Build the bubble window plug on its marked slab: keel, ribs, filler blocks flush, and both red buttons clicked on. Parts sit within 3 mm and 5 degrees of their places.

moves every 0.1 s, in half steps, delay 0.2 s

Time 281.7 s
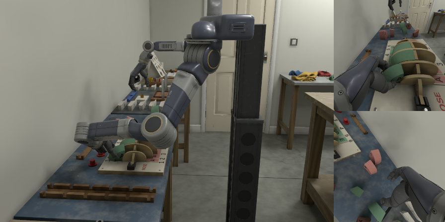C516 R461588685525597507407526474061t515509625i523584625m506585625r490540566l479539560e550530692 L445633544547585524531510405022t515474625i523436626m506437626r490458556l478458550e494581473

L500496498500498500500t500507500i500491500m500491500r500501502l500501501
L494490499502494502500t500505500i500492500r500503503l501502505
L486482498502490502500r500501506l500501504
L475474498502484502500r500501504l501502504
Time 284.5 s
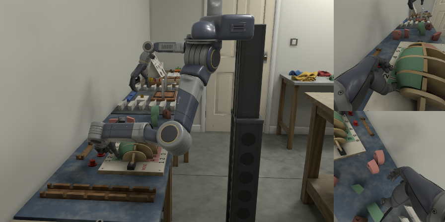C516 R463591687523597508415524454061t515509625i523585625m506585625r490540566l479539560e548536691 L443630546534587536558511419040t515481625i524426626m506426626r490460566l479461560e507585469

R517524518487432494500 L505410404483486505500
R517524518489430494500 L505416402481484505500e523450444
R517526518489430492500 L505432402480484503500e522450450
R517524518490430489500 L505450402480486501500e524456460
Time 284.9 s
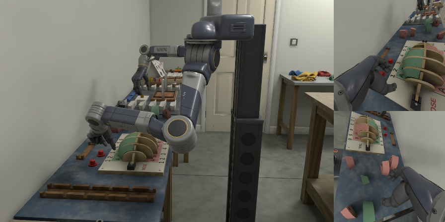C516 R466596692522597509449519416061t515509625i523585625m506585625r490540566l479539560e537539691 L442612528528592528565503424040t515481625i524426626m506426626r490460566l479461560e513576457

R517524518492430489500 L503464402480486501500e525462468
R517526518494430487500 L503470402480486503500e526464472
R517526518496430486500 L505472402480486501500e526466474
R517524518498430486500 L505472402480484501500e522462474
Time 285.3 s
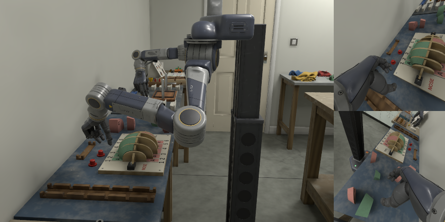C516 R470602696524596514501514401061t515509625i523585625m506585625r490540566l479539560e522539689 L442602506523596516574494433040t515481625i524426626m506426626r490460566l479461560e519567449

R519524515498432486500 L503472402482484499500
R519526515500432486500 L503472402482486499500
R519526515504430485500e474496490 L503472404480486499500
R519526515504430487500e483492495 L503474404480484499500
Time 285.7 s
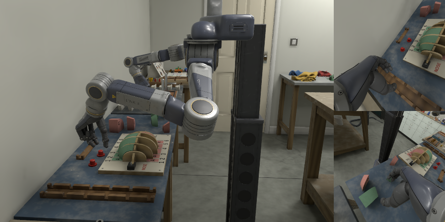C516 R473608700524594524551509415061t515509625i523585625m506585625r490540566l479539560e512540686 L443596484522598505581485443040t515481625i524426626m506426626r490460566l479461560e524560445

R519526517506430489500 L502476411482486499500
R521526517508432489500 L504478422484488499500
R521524515508436489500 L504484447488492498500
R519522515509440491500e509488507 L503488467492494499500e499480492
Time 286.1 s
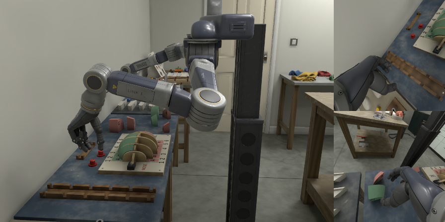C516 R477614705516590540588504453061t515509625i523585625m506585625r490540566l479539560e511538686 L443590463522597493586477455040t515481625i524426626m506426626r490460566l479461560e527553442

R514516512507456495500 L502494486
R509508507504474497500
R505504503502488500500
R502502502502496500500
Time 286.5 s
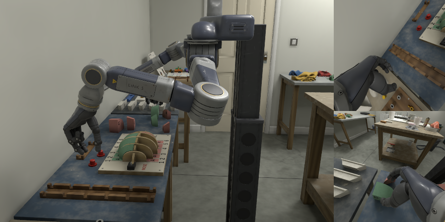C516 R480618708504587549600500491061t515509625i523585625m506585625r490540566l479539560e514536687 L443588457523597490588474460040t515481625i524426626m506426626r490460566l479461560e527550441

hold
hold
L502500500
hold
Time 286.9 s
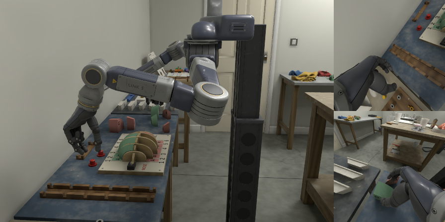C516 R480618708503587550600500494061t515509625i523585625m506585625r490540566l479539560e514536687 L443588457523597489588474460040t515481625i524426626m506426626r490460566l479461560e527550441

R504500499
hold
hold
hold
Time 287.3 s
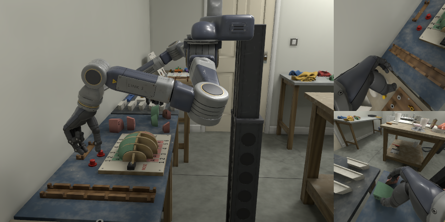C516 R480618708503587550600500494061t515509625i523585625m506585625r490540566l479539560e514536687 L443588457523597489588474460040t515481625i524426626m506426626r490460566l479461560e527550441

R504510499
R506522497500498500500
R506534497
R504544499500498500500
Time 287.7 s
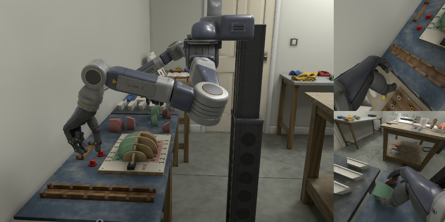C516 R480620708503587550600500494061t515509625i523585625m506585625r490540566l479539560e514538687 L443588457523597489588474460040t515481625i524426626m506426626r490460566l479461560e527550441

R502552500
R502552498
R502540500
R502526500
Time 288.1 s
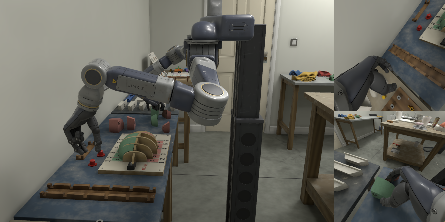C516 R480630708503587550600499496061t515509625i523585625m506585625r490540566l479539560e512545685 L443588457523597489588474460040t515481625i524426626m506426626r490460566l479461560e527550441

R502512500
hold
hold
Rt500503500i500496500m500496500
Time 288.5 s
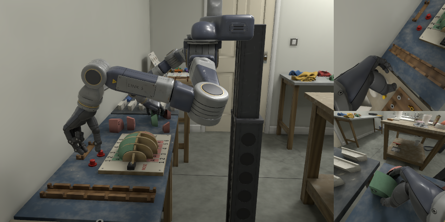C516 R480635708503587550600499496061t515509625i523585625m506585625r490540566l479539560e511548684 L443588457523597489588474460040t515481625i524426626m506426626r490460566l479461560e527550441

Rt500504500i500495500m500495500
Ri500495500m500495500
Rt500504500i500495500m500495500
Rt500504500i500495500m500495500
